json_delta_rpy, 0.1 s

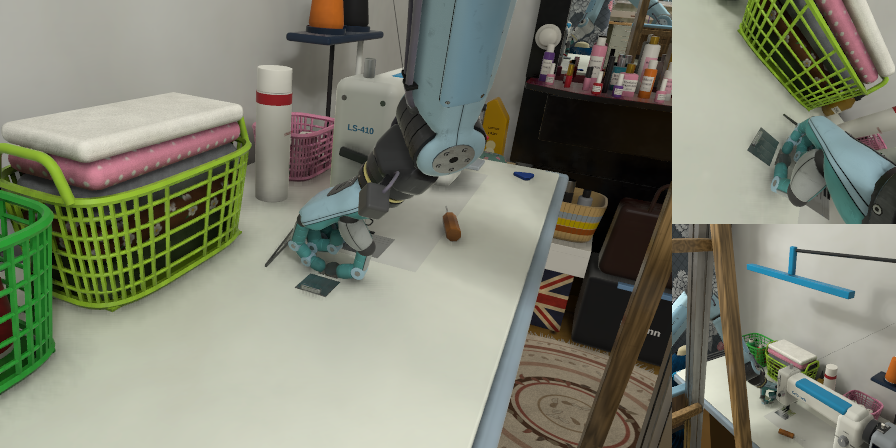R 101 -602 -2, -18 0 -98, 0 -100 1, 7, tips 18 30 107, 18 60 108, 6 43 67, -10 41 60, -21 41 54. Camera 661 -359 324, -85 -36 -39, -42 90 7

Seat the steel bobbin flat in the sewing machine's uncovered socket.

{"arm": {"position": {"x": 0.2, "y": 0.5, "z": 0.3}, "grip": 0.09, "index": {"index_x": 0.0, "index_y": 1.0, "index_z": -0.1}}}
